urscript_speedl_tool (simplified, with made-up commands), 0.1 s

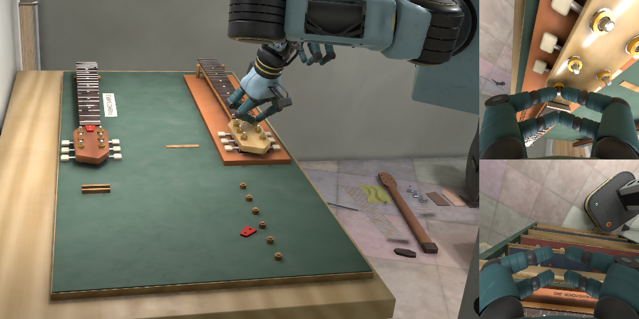R 221 471 1716, 0 100 0, 36 0 -93, 13, tips 19 -15 109, 19 15 109, -19 14 109, -19 -14 109. L 55 514 1406, -22 93 30, -81 1 -59, 4, tips 19 10 109, 19 -10 109, -19 -6 107, -19 6 107. Base. Camera 574, 3 40 92, 100 -7 0

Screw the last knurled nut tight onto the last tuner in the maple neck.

right: speedl(in_tool([0.000, 0.000, 0.000, 0.00, 0.00, 0.00]), a=5)
right: rq_move(225)
right: set_thumb([0.000, 0.000, 0.000])
right: set_index([0.000, 0.000, 0.000])
right: set_middle([0.000, 0.000, 0.000])
right: set_ring([0.000, 0.000, 0.000])
left: speedl(in_tool([0.006, -0.044, -0.002, 0.81, 0.04, 2.00]), a=5)
left: rq_move(255)
left: set_thumb([0.000, 0.000, 0.000])
left: set_index([0.000, 0.000, 0.000])
left: set_middle([0.000, 0.000, 0.000])
left: set_ring([0.000, 0.000, 0.000])
set_base([0.000, 0.000, 0.00])
